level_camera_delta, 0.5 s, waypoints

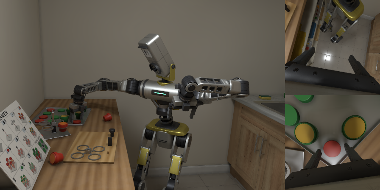R -421 578 1565, -14 99 10, 57 -1 82, 74. L 210 402 1187, -7 91 42, 99 0 17, 110. Base. Camera 607, 1 24 97, 100 -4 0

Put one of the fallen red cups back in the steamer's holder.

R486387455494514503500 L500500500 B500500500
